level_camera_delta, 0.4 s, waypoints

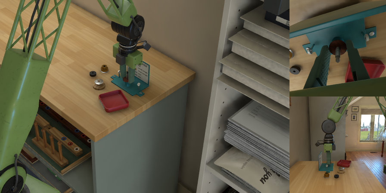R -34 1101 1449, 0 100 0, 70 0 -71, 33. Camera 1130, 2 63 77, 100 -3 0

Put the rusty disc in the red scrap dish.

R498454495500500500492
